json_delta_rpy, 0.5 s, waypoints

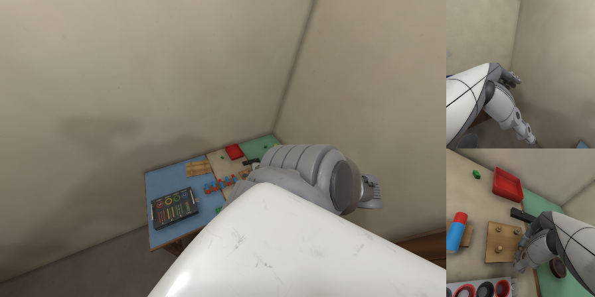R 207 -594 13, 0 0 -100, 46 -89 0, 1, tips 18 38 122, 19 65 123, 7 47 78, -11 43 70. L 279 418 757, 50 -55 -67, -80 -60 -11, 104, tips 9 10 133, 25 -112 135, 7 -113 135, -11 -113 131. Base. Head -58 47. Camera 93 -66 822, 36 -57 -74, -84 -54 0

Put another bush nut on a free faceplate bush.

{"right": {"position": {"x": 0.6, "y": -0.4, "z": 8.9}, "grip": 0.00, "thumb": {"thumb_x": 0.8, "thumb_y": 6.4, "thumb_z": -2.1}, "index": {"index_x": 1.0, "index_y": -6.4, "index_z": -2.3}, "middle": {"middle_x": 0.1, "middle_y": 0.0, "middle_z": -6.2}, "ring": {"ring_x": 0.0, "ring_y": 0.0, "ring_z": -6.0}}, "left": {"position": {"x": 0.0, "y": 0.0, "z": 0.1}}}
